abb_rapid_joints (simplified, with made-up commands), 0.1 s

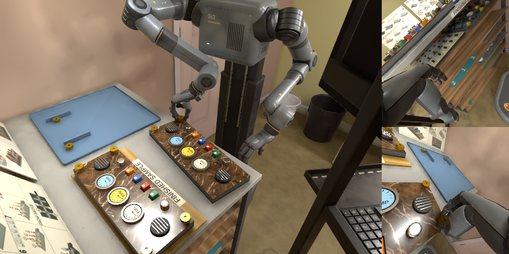R joints 93 28 -107 125 82 -96 -170, 372 -41 931, 0 0 -100, 27 -96 0, 21, tips 17 29 124, 25 66 126, 6 67 125, -13 40 67. L joints -53 17 -9 133 32 -47 -37, 252 251 782, 0 0 -100, -87 50 0, 80, tips 17 2 123, 28 -94 124, 6 -95 125, -17 -96 121. Torso joints 733. Base. Camera 1061 502 1533, -65 -46 -60, -59 81 1
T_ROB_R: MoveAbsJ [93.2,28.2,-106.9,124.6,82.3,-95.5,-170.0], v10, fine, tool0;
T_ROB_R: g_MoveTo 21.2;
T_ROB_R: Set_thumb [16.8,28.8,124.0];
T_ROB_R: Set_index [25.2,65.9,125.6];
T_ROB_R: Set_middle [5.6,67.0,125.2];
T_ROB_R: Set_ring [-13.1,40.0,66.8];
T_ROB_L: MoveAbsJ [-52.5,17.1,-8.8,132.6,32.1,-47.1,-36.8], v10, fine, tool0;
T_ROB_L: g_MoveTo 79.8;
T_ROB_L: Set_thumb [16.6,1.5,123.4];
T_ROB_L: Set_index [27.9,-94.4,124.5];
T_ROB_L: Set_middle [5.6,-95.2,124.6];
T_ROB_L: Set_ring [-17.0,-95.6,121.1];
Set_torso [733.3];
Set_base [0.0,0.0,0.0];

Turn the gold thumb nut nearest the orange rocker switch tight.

T_ROB_R: MoveAbsJ [92.9,28.0,-106.6,124.1,82.9,-95.6,-169.3], v20, fine, tool0;
T_ROB_R: g_MoveTo 3.8;
T_ROB_R: Set_thumb [18.9,49.9,116.4];
T_ROB_R: Set_index [24.2,53.5,121.5];
T_ROB_R: Set_middle [5.6,54.4,120.2];
T_ROB_R: Set_ring [-13.1,40.0,64.3];
T_ROB_L: MoveAbsJ [-52.5,17.2,-8.8,132.6,32.2,-47.2,-36.8], v10, fine, tool0;
T_ROB_L: g_MoveTo 80.2;
T_ROB_L: Set_thumb [16.2,1.4,123.5];
T_ROB_L: Set_middle [5.6,-94.5,124.6];
T_ROB_L: Set_ring [-16.5,-95.5,121.1];
